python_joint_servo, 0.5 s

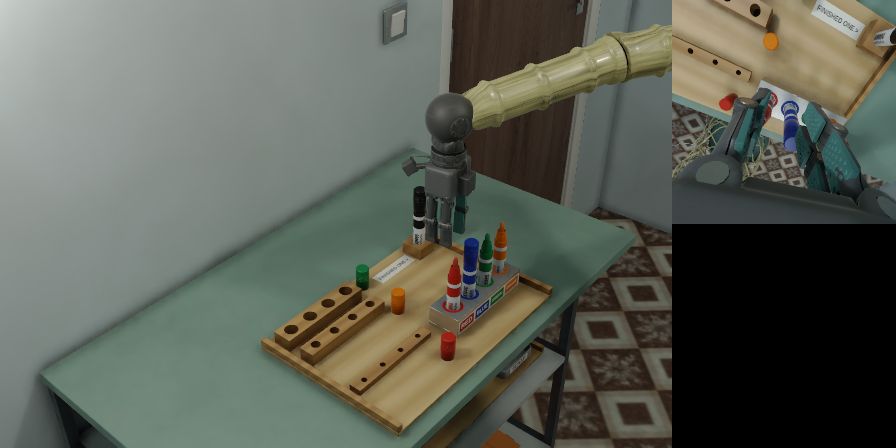R joints 110 41 70 103 104 81 -126, 740 -147 208, -1 0 -100, 9 -100 0, 40. Torso joints 653. Camera 42 979 1105, 54 -63 -56, -77 -64 -3
arm.servo_j([1.919, 0.709, 1.224, 1.803, 1.807, 1.408, -2.203])
arm.gripper.move(0.040)
torso.move(0.653)

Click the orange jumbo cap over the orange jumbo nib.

arm.servo_j([1.796, 0.563, 1.217, 1.612, 1.759, 1.340, -2.527])
